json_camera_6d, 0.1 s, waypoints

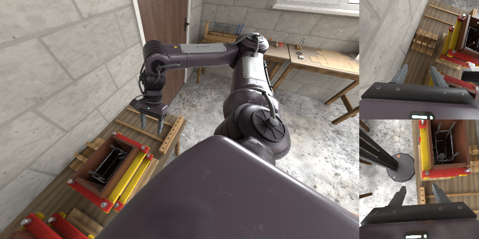R -122 36 518, -16 83 54, -91 -33 24, 70. L -675 230 317, 8 13 99, 99 14 -10, 60. Base. Camera 809, 0 -60 -80
{"right": {"position": [-0.122, 0.036, 0.518], "rotation": [-0.379, 0.451, -0.808, -0.911, -0.334, 0.241], "gripper": 0.070}, "left": {"position": [-0.675, 0.230, 0.317], "rotation": [0.147, -0.982, 0.118, 0.986, 0.135, -0.097], "gripper": 0.060}, "base": [0.000, 0.000, 0.000]}

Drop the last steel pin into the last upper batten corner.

{"done": true}
